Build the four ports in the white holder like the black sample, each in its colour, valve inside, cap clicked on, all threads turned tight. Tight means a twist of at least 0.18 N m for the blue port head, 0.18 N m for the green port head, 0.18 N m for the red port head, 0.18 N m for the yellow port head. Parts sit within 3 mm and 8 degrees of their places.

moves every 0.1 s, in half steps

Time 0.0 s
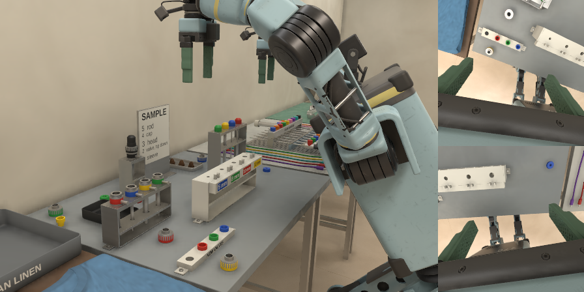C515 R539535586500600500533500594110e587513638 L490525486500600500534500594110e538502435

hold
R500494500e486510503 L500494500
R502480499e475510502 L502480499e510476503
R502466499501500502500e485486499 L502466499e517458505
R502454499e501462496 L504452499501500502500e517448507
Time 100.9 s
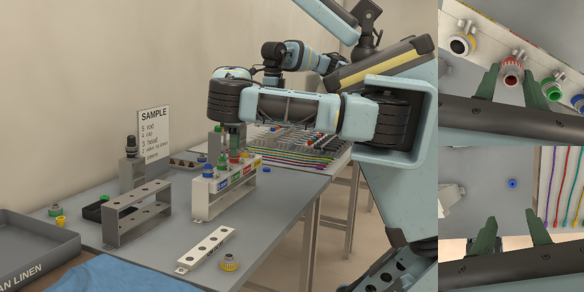C515 R549567627500600500533500594044e615528665 L515589559500600500475500403036e507535483

L500500500500526500500
L500502500499526498500
L500500500500496500500
hold
hold
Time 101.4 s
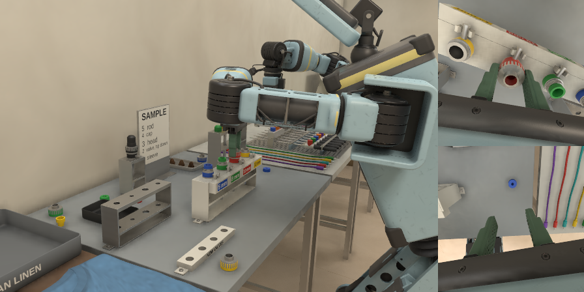C515 R549567627500600500533500594044e615528665 L515589559500600500468500405036e507536483

L500500500
hold
L500500500500502500500
L500500500500514500500
L500500500500524500500
L500500500500520500500
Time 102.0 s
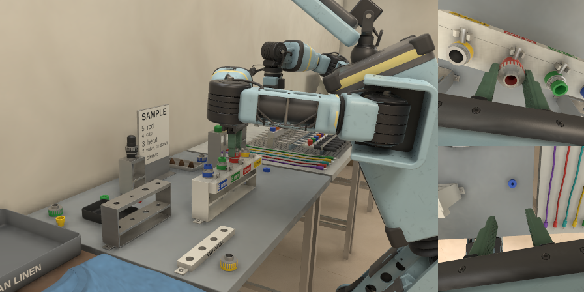C515 R549567627500600500533500594044e615528665 L515589559500600500460500408037e507536483

hold
hold
L500500500500504500511
hold
hold
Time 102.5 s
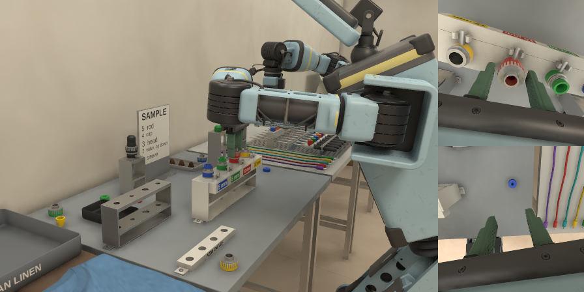C515 R549567627500600500533500594044e615528665 L515589559500600500457500410048e507536483

hold
hold
hold
L500486500
L499470498500496500489
L495450493500478500500
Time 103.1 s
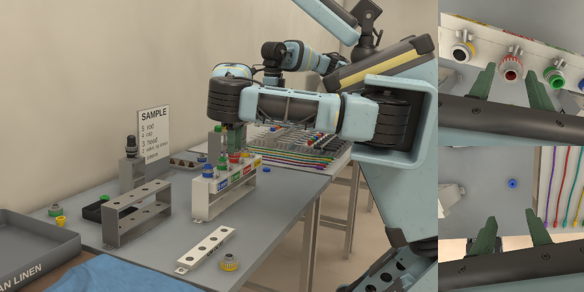C515 R549567627500600500533500594044e615528665 L515585559500600500459500409039e507535483

L490440484500456500500e501462485
L475448464500432500500e498462465
L462464446500414500500e495476443
L455480431500406500500e494488434
L452486430500406500500e497486431
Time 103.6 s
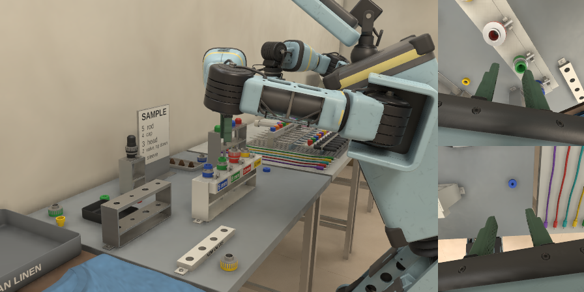C515 R549567627500600500533500594044e615528665 L506574546500600500529500404037e507527471

L452492430500406500500
L452492430500406500500
L452488430500404500500
L452490430500404500500e507490440
L453490432500406500500e511488445
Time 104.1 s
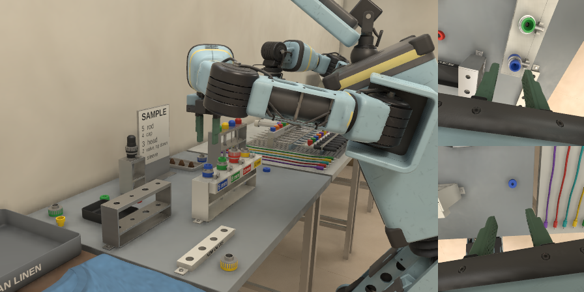C515 R549567627500600500533500594044e615528665 L493572527500600501593500462037e508526453

L452490430498406501500e512490445
L451492428498404501500e513496447
L450490431500404500500e514494450
L450492431500404500500
L450490431500404500500
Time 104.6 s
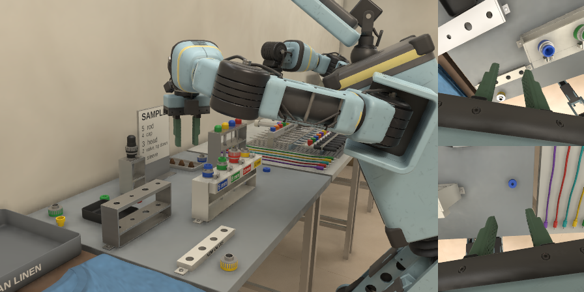C515 R549567627500600500533500594044e615528665 L480569508500600500587500548037e511524440

L452490430500406500500
L453490432498406501500e515496465
L455490433498410501500e513492472
L460492440500420500500e511494477
L470494456500440500500
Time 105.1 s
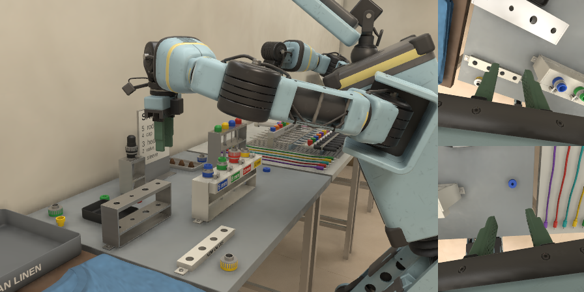C515 R549567627500600500533500594044e615528665 L469567491500600500525500597037e515523431

L480496473501462502500
L489498487499482503500
L497500497498494501500
hold
hold
hold
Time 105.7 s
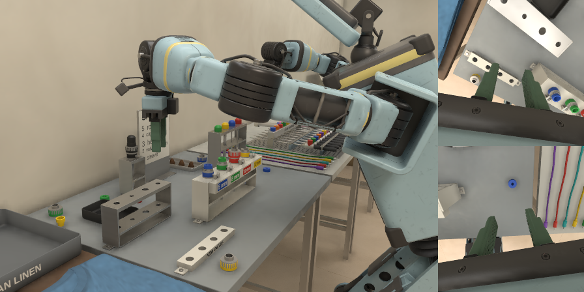C515 R549567627500600500533500594044e615528665 L467567488500600500513500599037e515523430

B503504494
B509510484
B517517472
B523523462
B527528454
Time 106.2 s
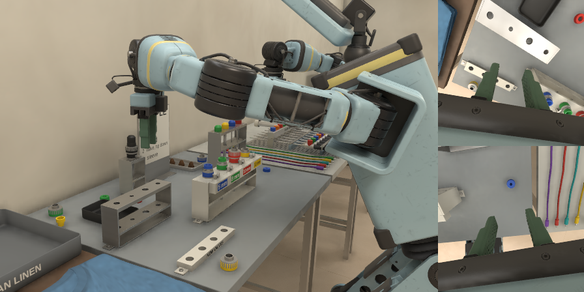C515 R550567629500600500540500592044e618528662 L457566497499600500520500598037e501523434

B530530449
B532532446
B532532446
B531531448
B528527454
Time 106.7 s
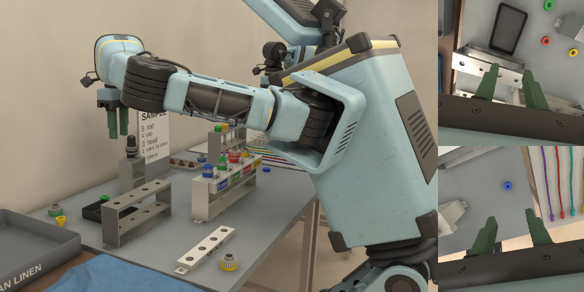C515 R550567632500600500557500582044e625528651 L433567520500600500539500592037e465523451

B523522462
B517517471
B510511481
hold
hold
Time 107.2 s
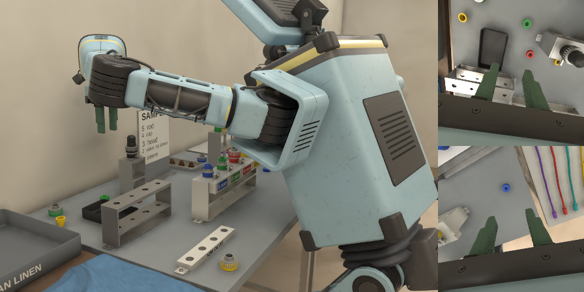C515 R551567634500600500565500576044e627528645 L424567534500600500548500588037e448523462

hold
hold
hold
hold
hold
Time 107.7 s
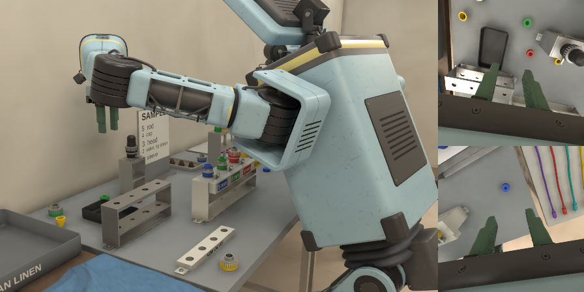C515 R551567634500600500565500576044e627528645 L424567534500600500548500588037e449523462

L500500500
L495510494
L487522485
L475540471
L465556459
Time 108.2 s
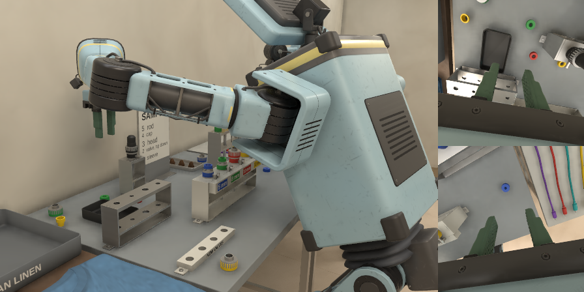C515 R551567634500600500565500576044e627528645 L422571531500600500548500588037e449526459

L459568448
L456572445
L456574445
L455574447e504524471
L455574447
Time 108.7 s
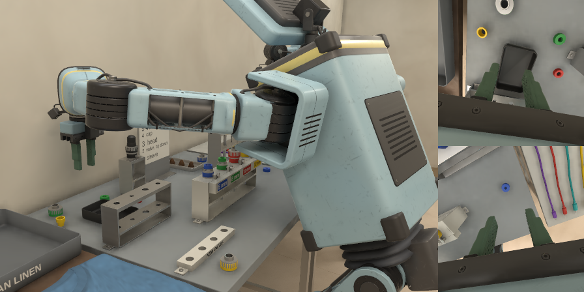C515 R551567634500600500565500576044e627528645 L410591516500600500548500588037e449534450

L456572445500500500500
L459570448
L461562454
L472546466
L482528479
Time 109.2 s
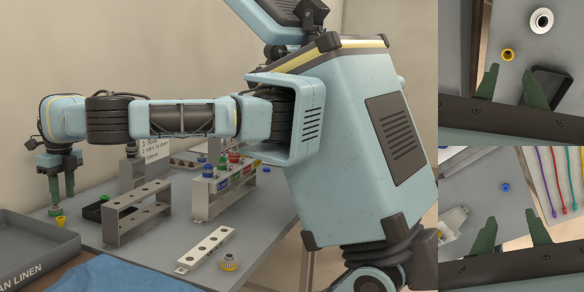C515 R551567634500600500565500576044e627528645 L400608504500600500548500588037e450541446

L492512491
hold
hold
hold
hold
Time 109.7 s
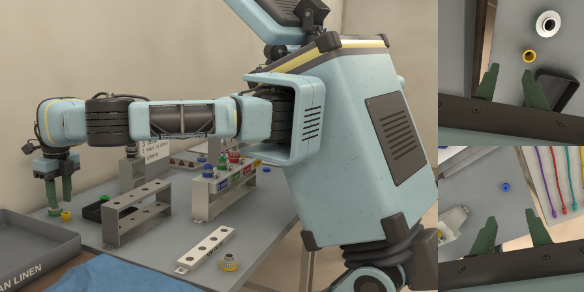C515 R551567634500600500565500576044e627528645 L399609502500600500548500588037e450542446

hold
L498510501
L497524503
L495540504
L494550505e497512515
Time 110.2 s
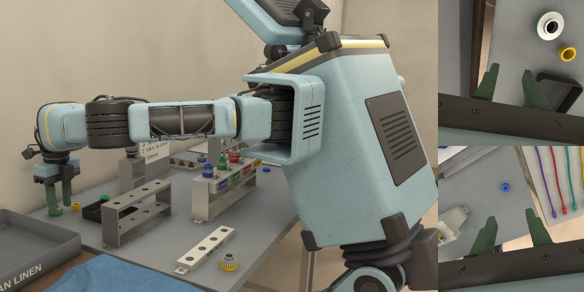C515 R551567634500600500565500576044e627528645 L398614503500600500548500588037e449544447

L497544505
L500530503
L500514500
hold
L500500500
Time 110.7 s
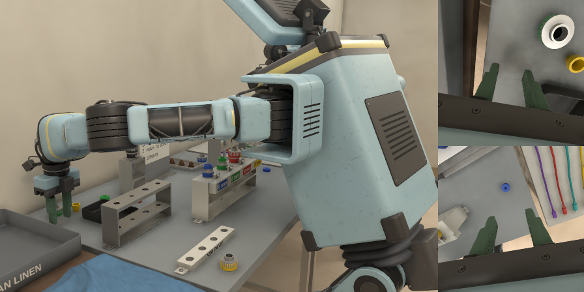C515 R551567634500600500565500576044e627528645 L398621503500600500548500588037e449546450

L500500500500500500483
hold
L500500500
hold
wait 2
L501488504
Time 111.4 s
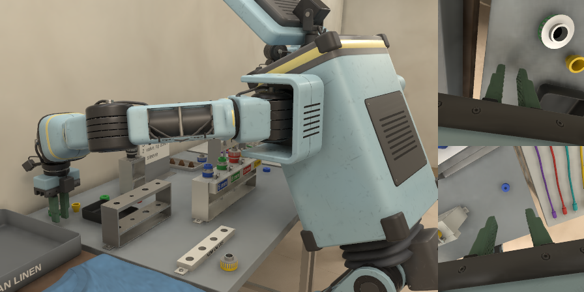C515 R551567634500600500565500576044e627528645 L398621503500600500548500588020e449546450

L503472513500496500517
L505460540500494500500
L507456567500492500500
L510464583500490500500
L511474585500490500500
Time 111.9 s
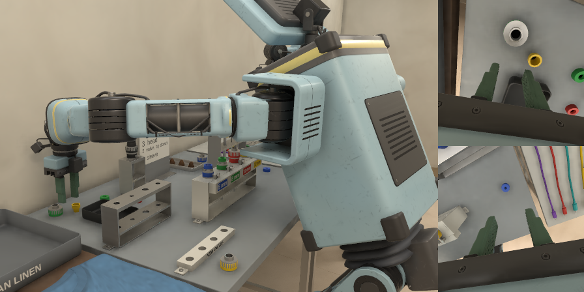C515 R551567634500600500565500576044e627528645 L400611518500600500541500591037e447543458

L509482566500492500500e496490554
L504488541
L500496518500498500500
hold
hold
L500500500
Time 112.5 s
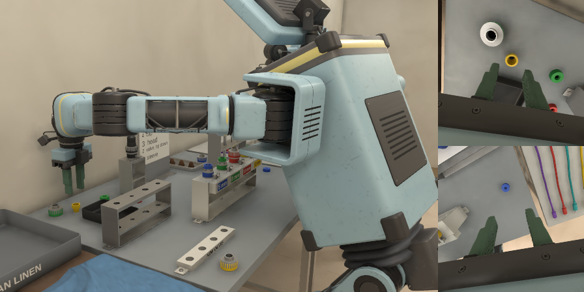C515 R551567634500600500565500576044e627528645 L400609526500600500539500592037e447542466

L500502500
L500510500
L500522500
L500540500
L498552501
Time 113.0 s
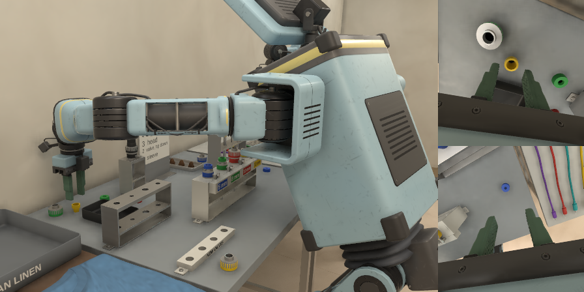C515 R551567634500600500565500576044e627528645 L400616526500600500539500592037e447544467

L498546501
L500530503
L500514500
hold
hold
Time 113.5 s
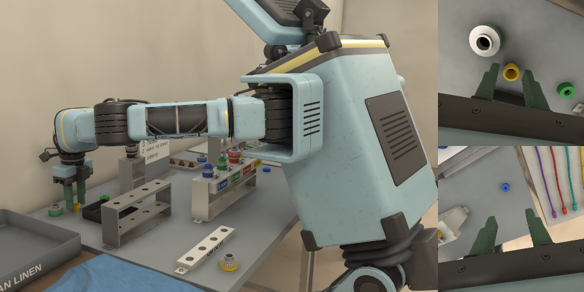C515 R551567634500600500565500576044e627528645 L400621527500600500539500592037e447548468

L500500500500500500483
hold
hold
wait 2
L501500502500500500496
hold
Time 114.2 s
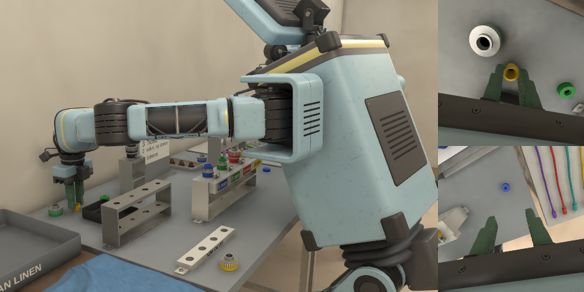C515 R551567634500600500565500576044e627528645 L400621527500600500539500592023e447548468

hold
hold
L500486500
L503468500
L514446504e498468486
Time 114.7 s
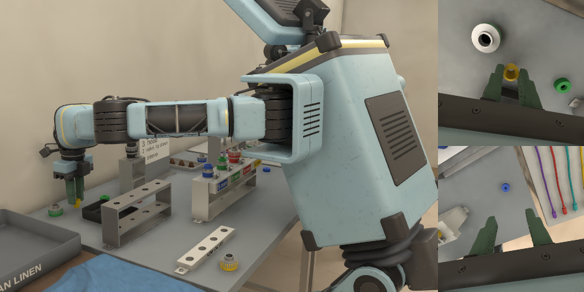C515 R551567634500600500565500576044e627528645 L401617527500600500539500592023e447546467

L529432509e499460483
L552432521e500466482
L576438530e501468483
L588450533e501474489
L592454537e502476496
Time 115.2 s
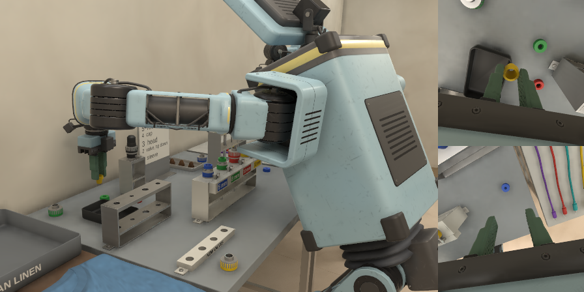C515 R551567634500600500565500576044e627528645 L419600534499600500539500592023e447537463

L595460538e501478507
L595460540
L596466539
L596466539
L598468538e502480530
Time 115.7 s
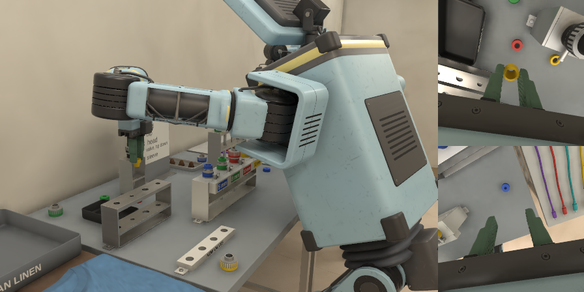C515 R551567634500600500565500576044e627528645 L445590544500600500539500592023e447532467

L598470538e504474539
L597470541
L597470541
L596474539
L596474539e515476561
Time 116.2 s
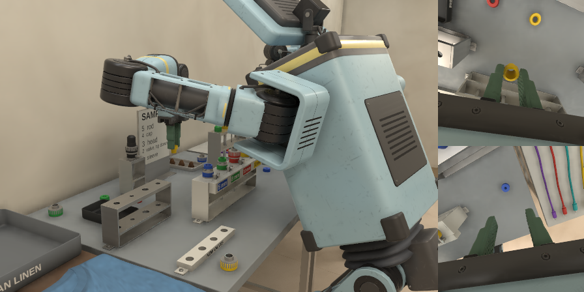C515 R551567634500600500565500576044e627528645 L471582555500600500539500592023e449526480

L599474539e520470567
L599474539
L599474539
L596474539
L596476539
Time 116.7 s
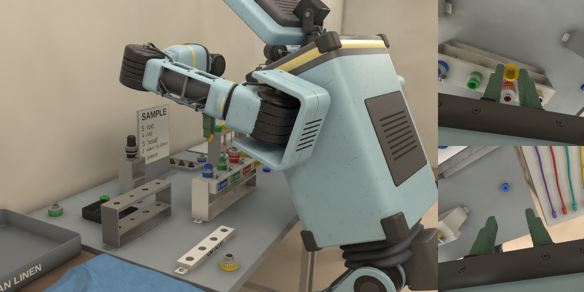C515 R551567634500600500565500576044e627528645 L498575566500600500539500592023e456519499

L599478539e544476573
L600482541e553472575
L596486539e555478571
L582496532e548490559
L560508525e536502546
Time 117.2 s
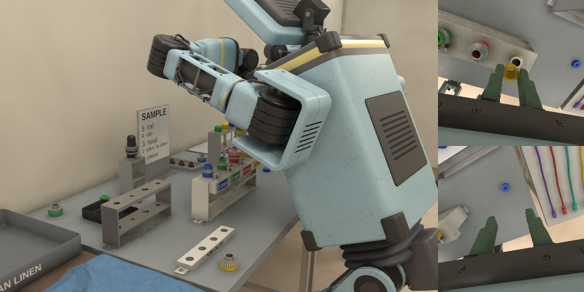C515 R551567634500600500565500576044e627528645 L522572575500600499539501592023e469514518

L533520514
L510524505
L500518500
L499506498
hold
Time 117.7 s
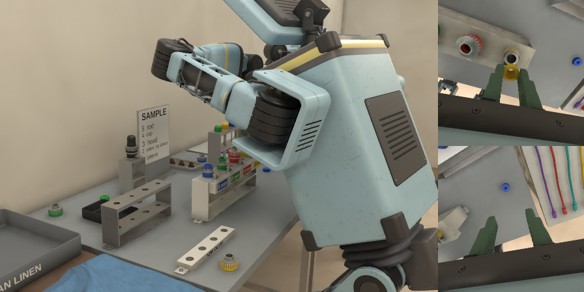C515 R551567634500600500565500576044e627528645 L525576576500600500539500592023e471516521

L500500500
L500502500
L498514501
L498530501
L500542500
L500548500
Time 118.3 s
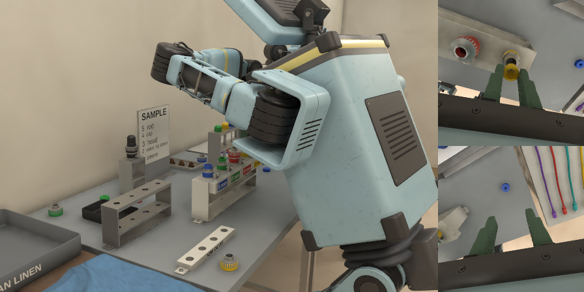C515 R551567634500600500565500576044e627528645 L525582577500600500539500592023e471519522

L500540500
L500530500501500502500
L500516500
hold
hold
